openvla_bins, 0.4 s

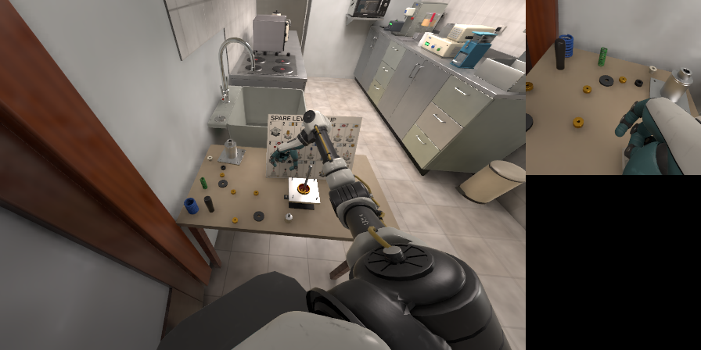R 86 -32 755, -13 88 45, -95 -24 18, 35, tips 16 12 114, 15 82 116, 7 43 74, -10 40 66, -21 39 60. Base. Head -29 46. Camera 672, 2 -67 -75

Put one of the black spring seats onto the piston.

69 158 108 127 154 156 82 127 129 129 127 128 131 128 129 128 128 128 128 128 128 127 128 128 128 128 128
